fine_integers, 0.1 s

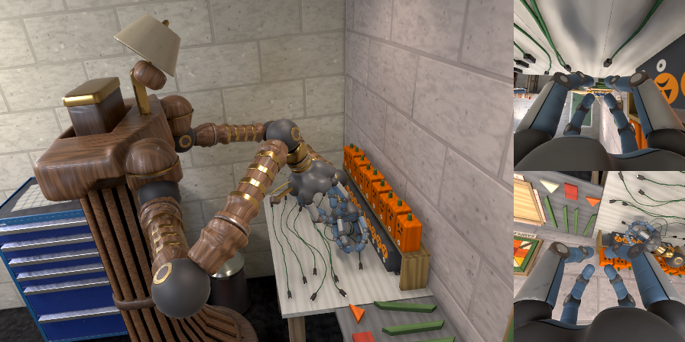R 571 -353 411, 42 11 -90, 44 84 31, 35, tips 0 -28 179, 27 0 178, 0 27 178, -27 0 178. L 716 -122 78, 2 -76 -65, 67 49 -56, 34, tips 0 27 179, 27 0 179, 0 -27 179, -27 0 178. Base. Camera 364 -1204 986, 2 90 -44, 99 -7 -10
57094,-35331,41083,7234,26340,3142,3500,0,-2763,17865,2684,-11,17843,1,2698,17850,-2683,-11,17842,71555,-12197,7807,9164,24313,-11167,3437,0,2698,17889,2737,-13,17886,13,-2699,17893,-2665,9,17833,0,0,0

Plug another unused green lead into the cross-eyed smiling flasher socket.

57093,-35322,41104,7228,26339,3141,3566,0,-2747,17860,2720,-11,17859,1,2733,17865,-2719,-10,17857,72768,-13305,6884,10315,24140,-11458,3385,0,2714,17829,2719,-58,17806,16,-2689,17895,-2696,5,17847,3,-8,1
